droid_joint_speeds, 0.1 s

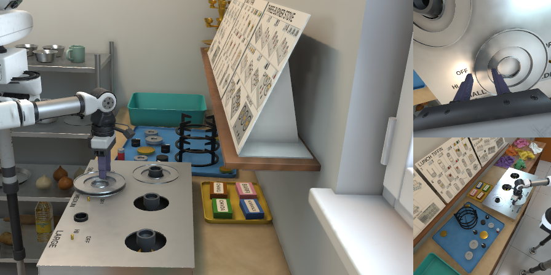R joints 98 99 -80 135 -77 90 -137, 535 -163 92, 1 0 -100, -9 -100 0, 42. Torso joints 580. Base. Camera 767 -1458 667, 5 94 -33, 100 -4 5

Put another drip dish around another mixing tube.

[0.01, 0.00, 0.00, 0.01, 0.00, 0.00, 0.00, 0.98, 0.000, 0.000, 0.000, 0.00]
